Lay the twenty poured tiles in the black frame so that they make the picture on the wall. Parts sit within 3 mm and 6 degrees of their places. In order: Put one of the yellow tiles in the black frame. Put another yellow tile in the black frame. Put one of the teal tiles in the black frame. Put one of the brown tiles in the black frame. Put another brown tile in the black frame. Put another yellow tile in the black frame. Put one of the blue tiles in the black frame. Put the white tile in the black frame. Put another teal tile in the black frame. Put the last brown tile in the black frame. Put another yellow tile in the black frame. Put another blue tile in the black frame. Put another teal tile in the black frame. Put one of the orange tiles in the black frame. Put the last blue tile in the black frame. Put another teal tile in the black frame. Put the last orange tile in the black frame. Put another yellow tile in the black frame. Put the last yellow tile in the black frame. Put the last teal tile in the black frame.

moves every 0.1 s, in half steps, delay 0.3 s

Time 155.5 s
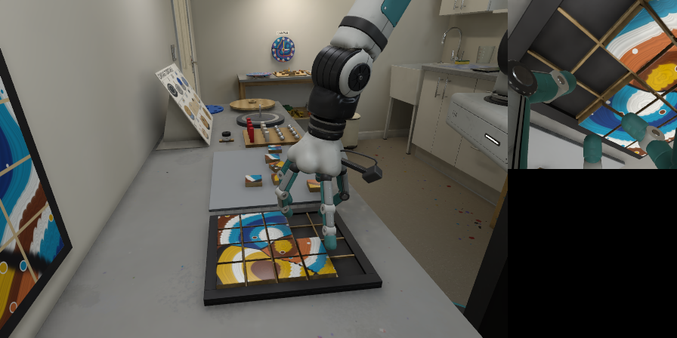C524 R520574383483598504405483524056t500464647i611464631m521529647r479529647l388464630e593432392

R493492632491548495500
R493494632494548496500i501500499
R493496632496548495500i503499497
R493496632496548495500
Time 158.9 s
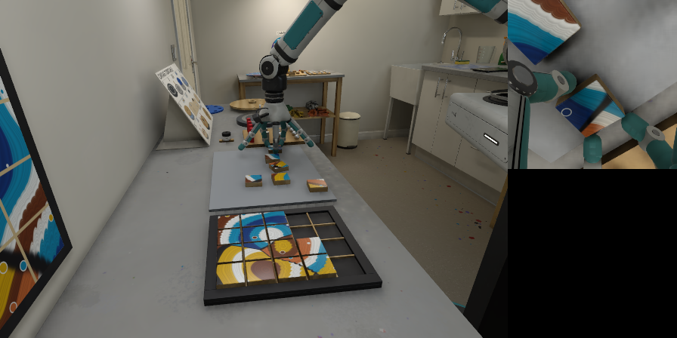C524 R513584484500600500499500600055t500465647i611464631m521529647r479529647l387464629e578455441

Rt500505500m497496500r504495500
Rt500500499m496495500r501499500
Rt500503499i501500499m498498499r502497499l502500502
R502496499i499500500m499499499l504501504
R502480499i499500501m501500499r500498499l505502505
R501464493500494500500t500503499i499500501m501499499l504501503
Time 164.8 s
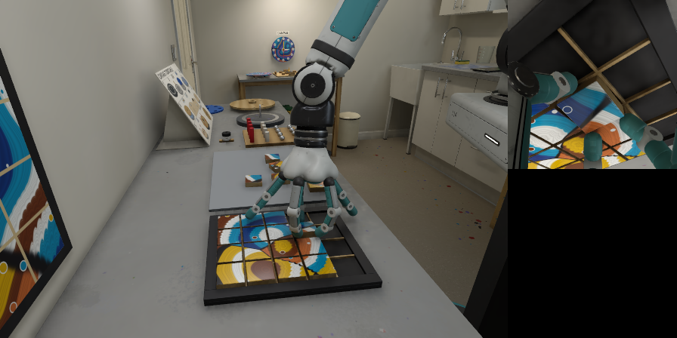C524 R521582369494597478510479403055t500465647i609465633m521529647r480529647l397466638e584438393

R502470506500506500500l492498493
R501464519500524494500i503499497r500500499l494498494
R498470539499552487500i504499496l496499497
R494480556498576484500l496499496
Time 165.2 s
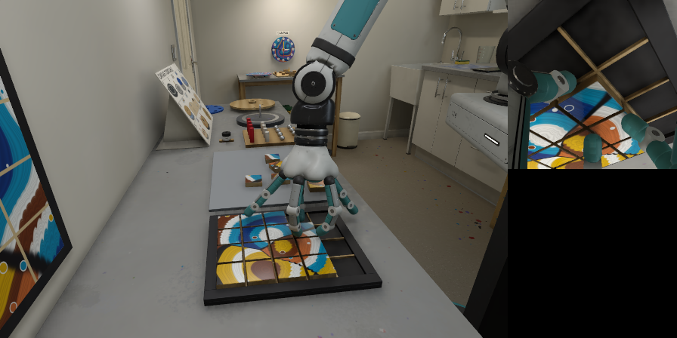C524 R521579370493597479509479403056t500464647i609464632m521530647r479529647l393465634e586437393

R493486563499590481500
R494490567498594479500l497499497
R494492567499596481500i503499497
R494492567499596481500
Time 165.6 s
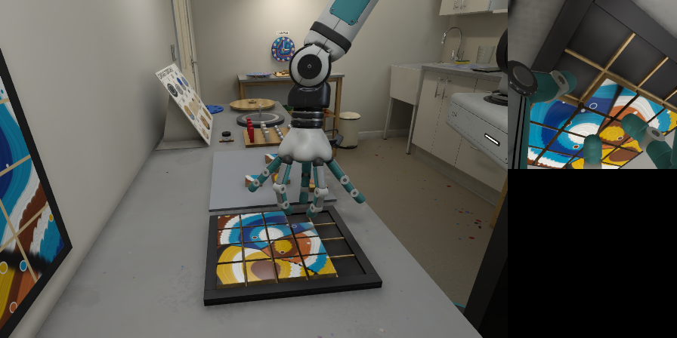C524 R520575380494598481458480411056t500464647i610464632m521530647r479529646l389464631e588435398

R494492567501596482500
R494494567501596482500i504499496
R496496566500596485500
R494496567500598485500
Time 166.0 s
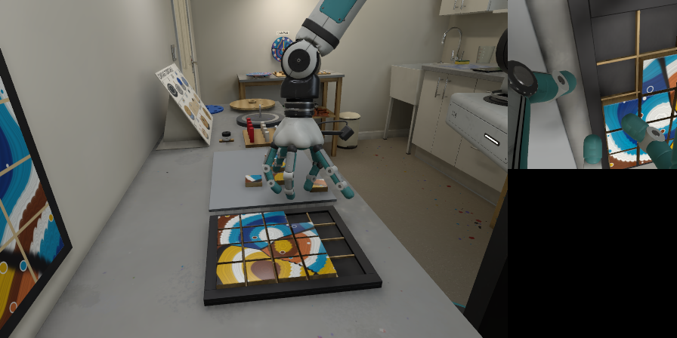C524 R518573394495599484409489461056t500464647i610464632m521530647r479529646l387464629e588434403

R494496567500598485500
R494496567501596487500
R496496566502596488500
R494496567502596488500
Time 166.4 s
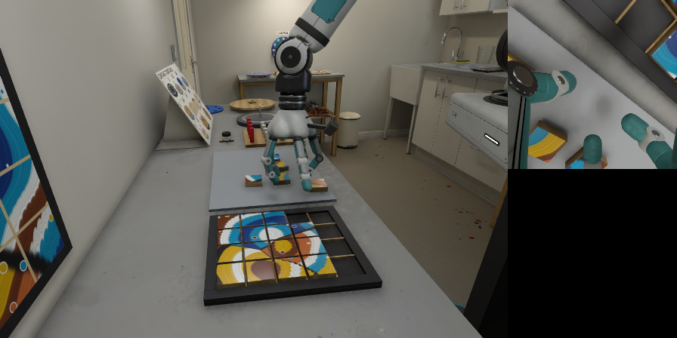C524 R516573410497599487408502539056t500464647i611464631m521530647r479529646l387464629e587435408

R494496567502598488500
R494496567502598488500
R496498566503596490500
R496498566503596490500
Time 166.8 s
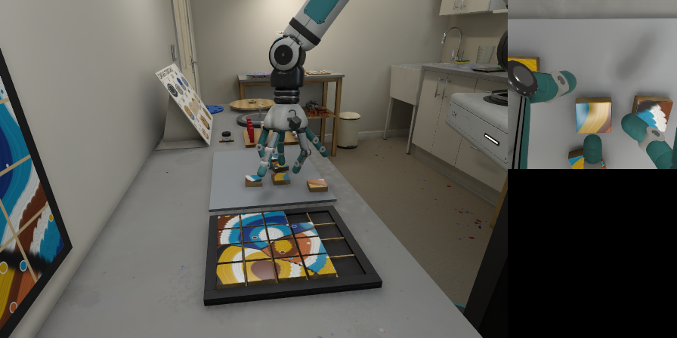C524 R515572422497599490448507585056t500464647i611464631m521530647r479529646l387464629e586437413

R494498567503598492500
R494498567504598494500
R496500566504598494500
R494500567504598494500
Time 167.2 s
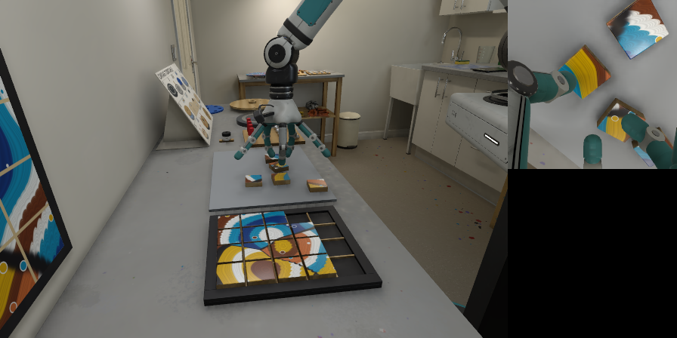C524 R513572437498600493518507598056t500464647i611464631m521530647r479529646l387464629e585439419

R494500567504598494500
R495502562505594496500
R496504560506590498500
R495508552504578499500
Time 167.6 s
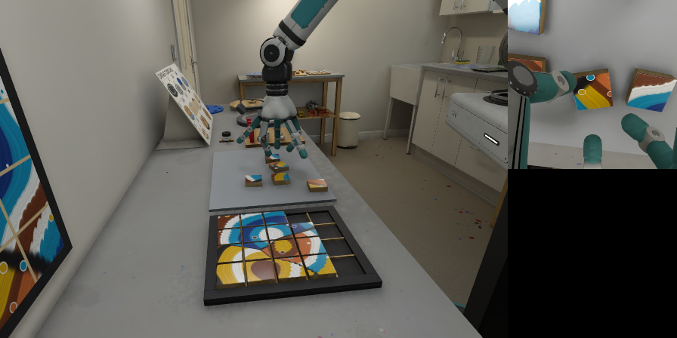C524 R512573451499600497579502562056t500464647i611464631m521530647r479529646l387464629e583442424

R497514540502560499500
R500518526502536499500
R501518513503516501500
R503514501
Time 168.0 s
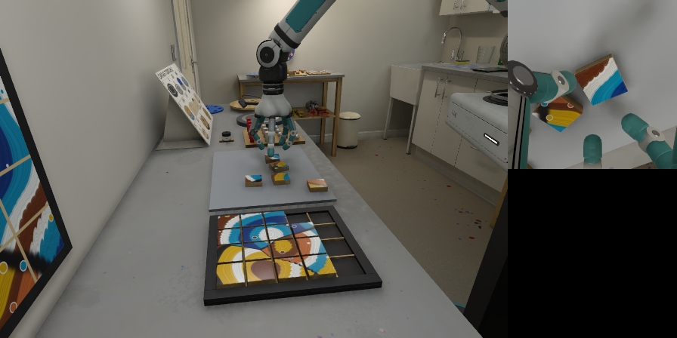C524 R511575463500600499600500506056t500464647i611464631m521530647r479529646l387464629e581445429

hold
hold
hold
hold
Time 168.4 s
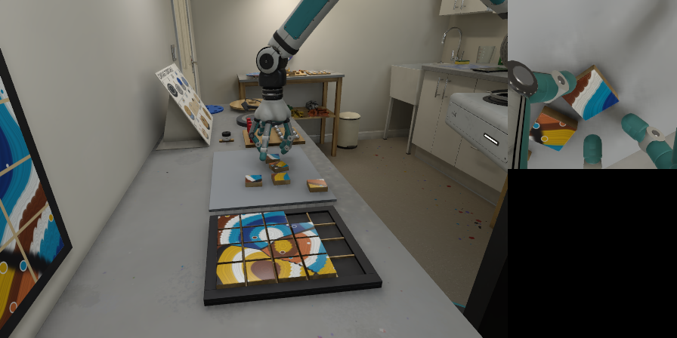C524 R511578463500600500600500503056t500464647i611464631m521530647r479529646l387464629e579447430

hold
R502498499
hold
R502498499
hold
R502498499
hold
R502504499
R503514501
R503520501
R503522501
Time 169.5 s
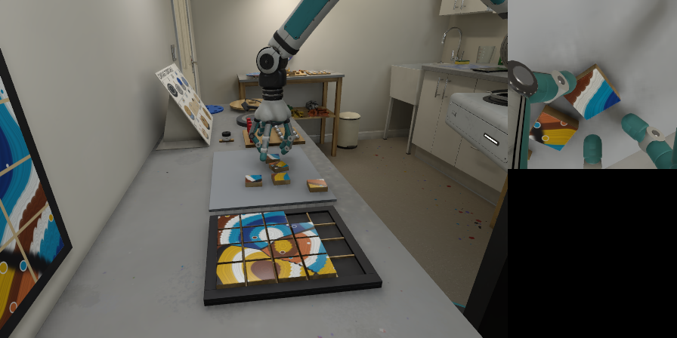C524 R511578463500600500600500503056t500464647i611464631m521530647r479529646l387464629e579447430

R502518499
R502512499
R502506499
R503502501
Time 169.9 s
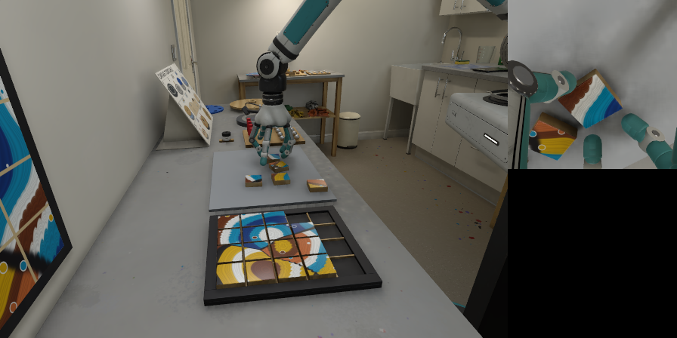C524 R511583463500600500600500503056t500464647i611464631m521530647r479529646l387464629e577449431

hold
hold
hold
Rt500504500i502499498m498497500r501497500
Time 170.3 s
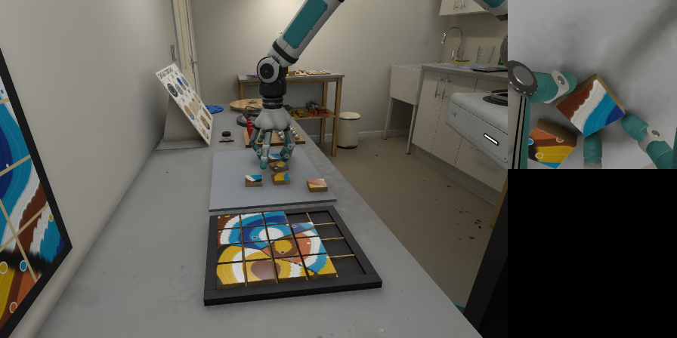C524 R511584463500600500600500503056t500464647i611464631m521530647r479529646l387464629e577450431

Rt500505500m497495500r502496500
Rt500505500r502496500
Rt500505500m497495500r503497500
Rt500501500m500499500r501500500
Rt500503499i500500499m499498499r501499500l502500502
R502490499i499500501l504501504
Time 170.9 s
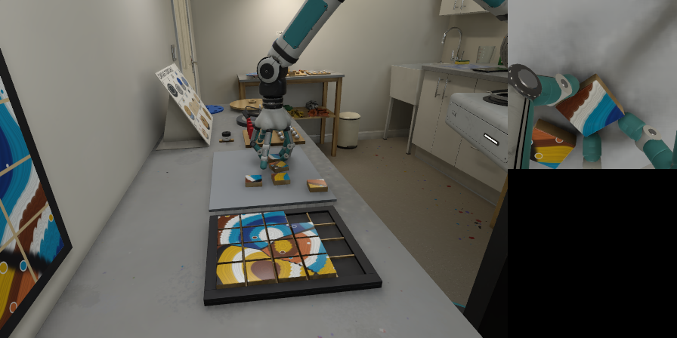C524 R511584463500600500600500503048t500469647i611464631m518526647r481526647l387464629e577450431

R502472499t500504498i499500501m498497498r501497499l505501504
R502462484500484500500m498497499l502501502
R507470458501452502500i499500500l501500501
R510482434501426504500l502501501
R511490420502412506500l501500501
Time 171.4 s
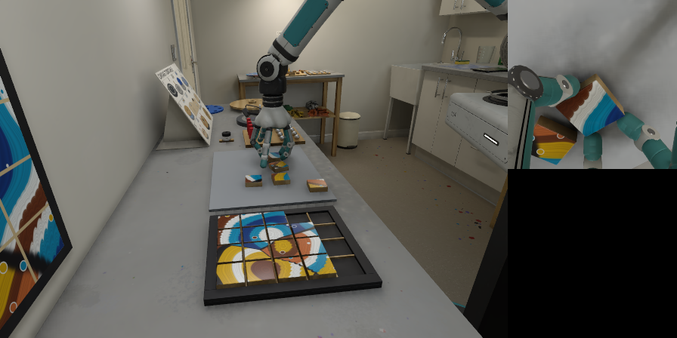C524 R511580463500600500600500504047t500469647i610464632m518526647r481526647l391465633e579447430

R510492416505408507500i498501502
R510494416505406507500m499496499l502501501
R512496416506406504500l501500500
R512496418508406503500
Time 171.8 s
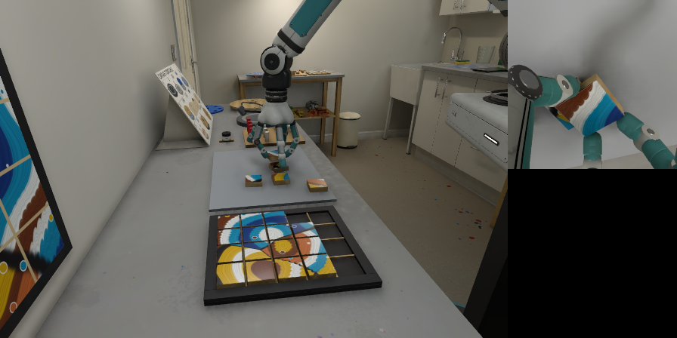C524 R512577446496600501578502563047t500469647i608465633m518526647r481526647l391465633e582441421

R512496418509406505500m499497499r500497499l501500500
R512496418509406505500
R512496418510406503500
R510496418512406502500
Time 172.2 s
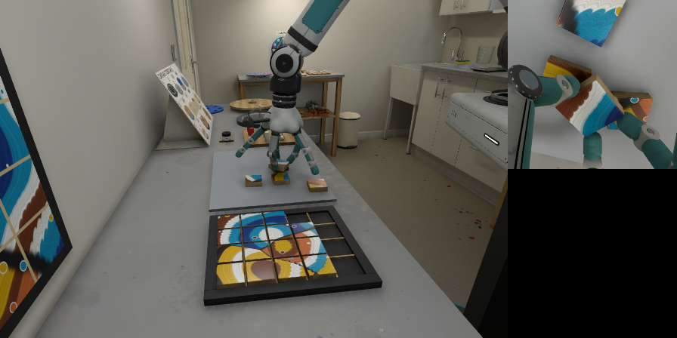C524 R514576430492600503528500596047t500469647i606465635m518526647r481526647l393465634e586437413

R510498418512406504500
R512498418512406504500
R512496418514406503500
R512498418516408502500
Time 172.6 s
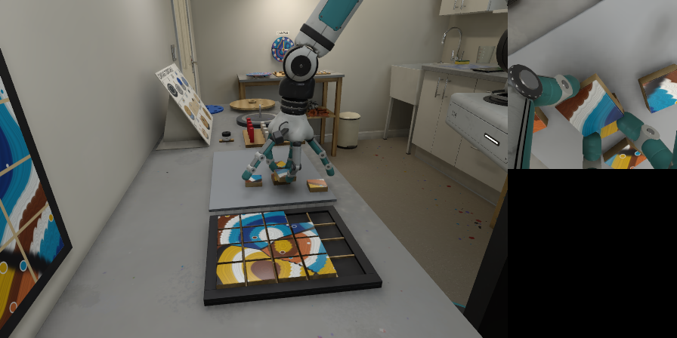C524 R516576410486599504452490587047t500469647i606466635m518526647r481526646l395466635e588434405

R511498420516412502500
R511500425516416502500
R509500436513428501500
R508500449511444500500
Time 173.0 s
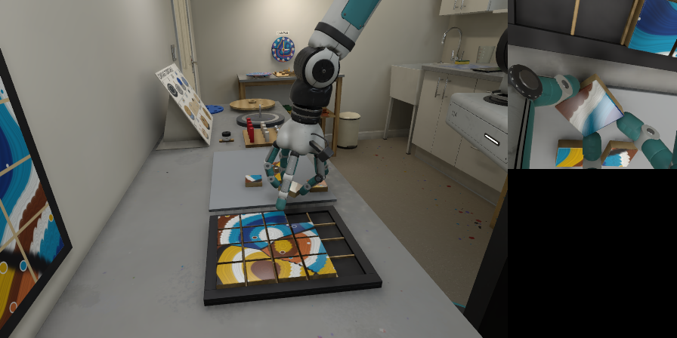C524 R518576394482598505412482543047t500469647i606466635m518526647r481526646l395466635e591433397

R504502468507462501500
R503508486503482501500
R503510497
hold
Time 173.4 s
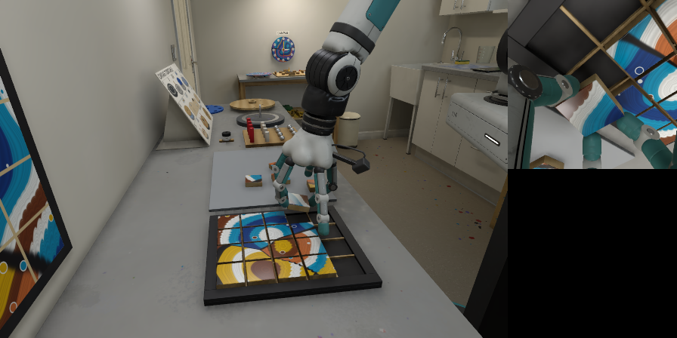C524 R519576382479598505402479494047t500469647i606466635m518526647r481526646l395466635e591433392

R503498501500500500500
hold
R503498501
R503504501
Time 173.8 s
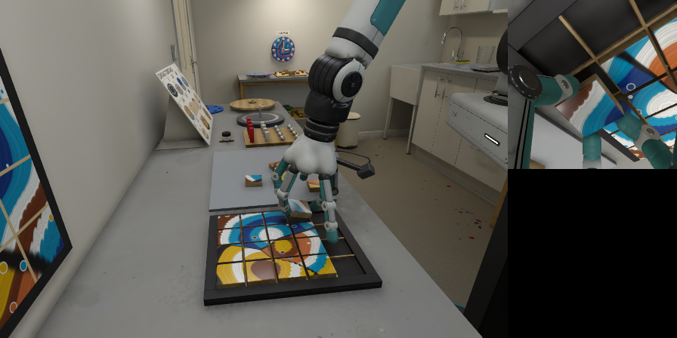C524 R519578380479598505403479490047t500469647i606466635m518526647r481526646l395466635e590434391

R503512501500498500500
R503516501
R501514502
R501510502
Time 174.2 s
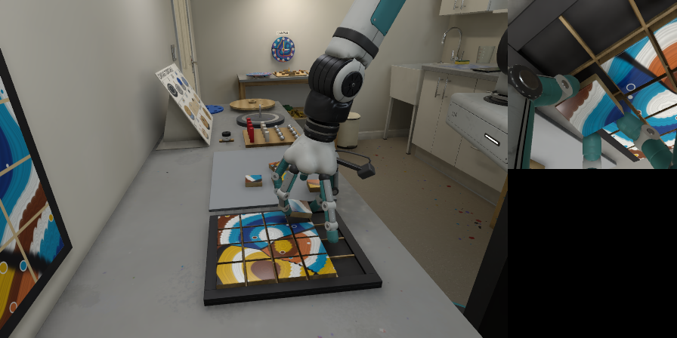C524 R519579380479598505403479490047t500469647i606466635m518526647r481526646l395466635e589434391

hold
R504500500
R506500498
R506500498
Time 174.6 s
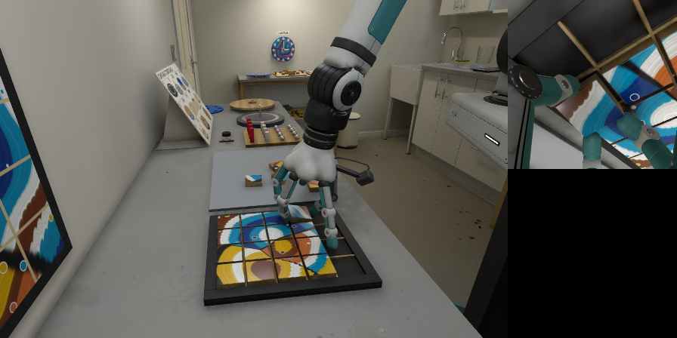C524 R519582380479598505403480489047t500469647i606466635m518526647r481526646l395466635e587436390

hold
hold
Rt500502500m500498500r500499500
Rt500501500m500499500r501500500
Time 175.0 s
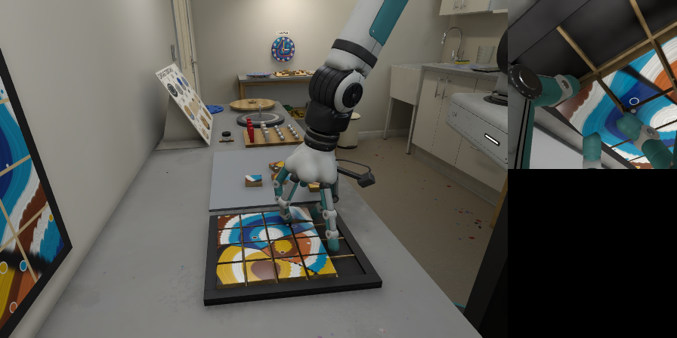C524 R519582380479598505403479489047t500469647i606466635m518526647r481526646l395466635e588436390

Rt500499500m501500500r500501500
Rm501501500r499501500
Rt500498500
Rm501501500r499501500
Rt500497500m502503500r498502500
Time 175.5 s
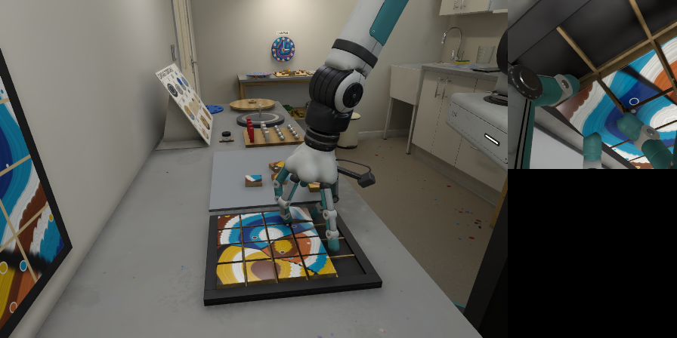C524 R519582380479598505403479489049t500468647i606466635m518527647r481527647l395466635e588436390

R503498501r499501500
hold
Ri503499497l496499497
R503488501i505498496m501500500r500501500l495499497
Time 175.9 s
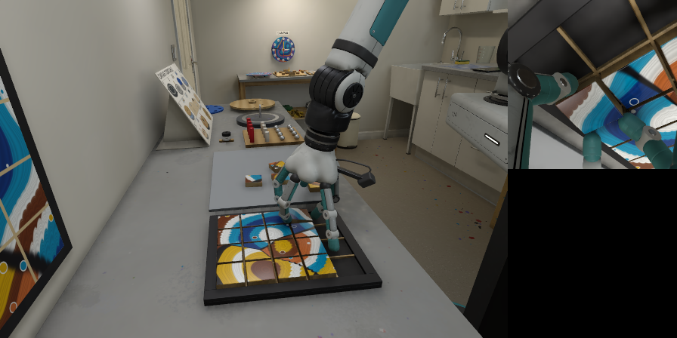C524 R520582380479598505403480489054t500465647i606466635m520529647r479528647l395466635e588436390

R503470503i506498495l495499497
R512460523499502496500l496499497
R525460557496504491500l497499498
R536468589494504485500i501500499
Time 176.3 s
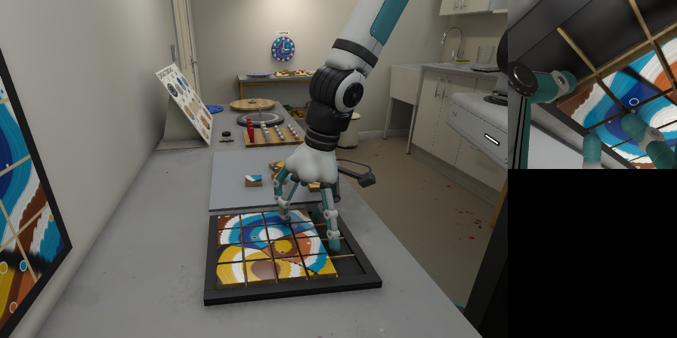C524 R520580380479598505403480489056t500465647i611464631m521530647r479529647l390464632e590434391

R543478608495506483500
R545488611497506482500
R544496605497506482500l498499498
R537508587498506484500i502499498l498499498
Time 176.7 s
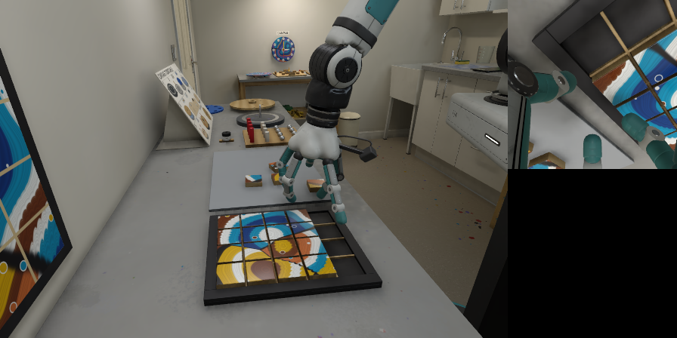C524 R526573396488599502401488493056t500465647i612464630m521530647r479529647l388464630e596430399

R524520561498504490500
R514524535500502494500
R508520514i501500499
R503512503
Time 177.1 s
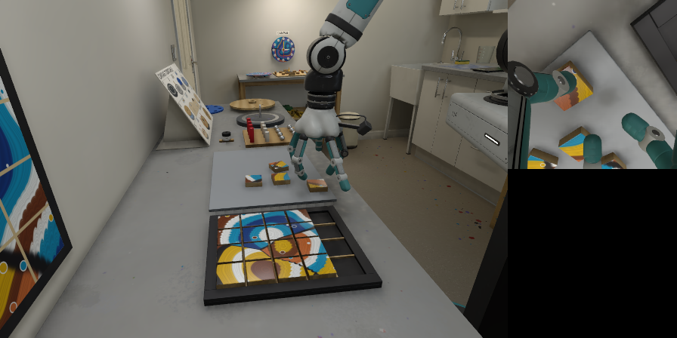C524 R534574413498600500400498496056t500465647i612464630m521530647r479529647l387463629e595430407

hold
hold
R503498501i502499498
hold
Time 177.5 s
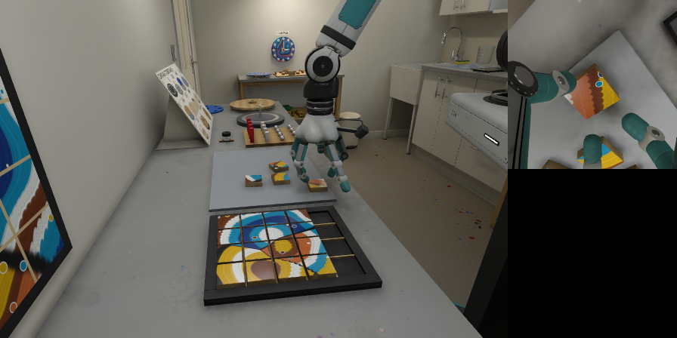C524 R535578416500600500400500497056t500465647i612464630m521530647r479529647l387463629e593432408

R503504501
R503514501i501500499
R503522501
R503522501
R503518501
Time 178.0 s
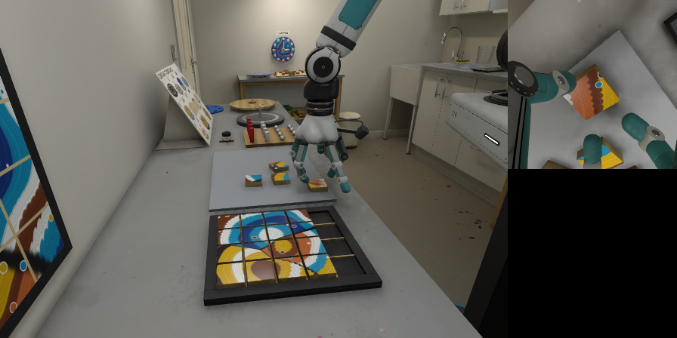C524 R535579416500600500400500497056t500465647i613463629m521530647r479529647l387463629e592432408

R503512501
R503506501
hold
hold
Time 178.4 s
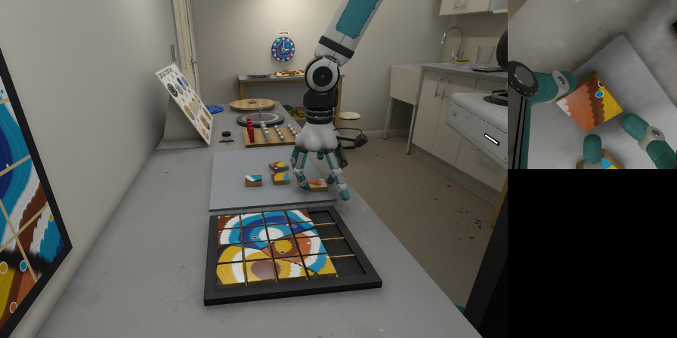C524 R535583416500600500400500497056t500465647i613463629m521530647r479529647l387463629e589434409

hold
Rt500504500m497496500r502497500
Rt500506500m496494500r503496500
Rr503496500
Rt500506500m496494499r503495500
Rt500503498i499500501m498497498r501498499l501500500
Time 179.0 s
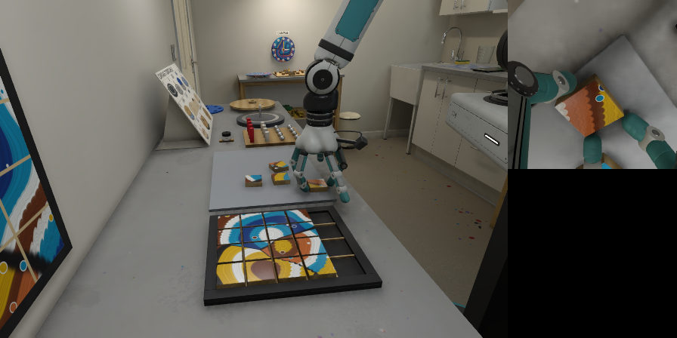C524 R535584416500600500400500497053t500466647i613463629m520528647r480528647l387463629e588435409

Rt500503498i497501503m498497498l502501502
R501490502t500503498i496501504l503501502
R501472502i497501503m499497499l505502504
R503462480501514502500l505502504
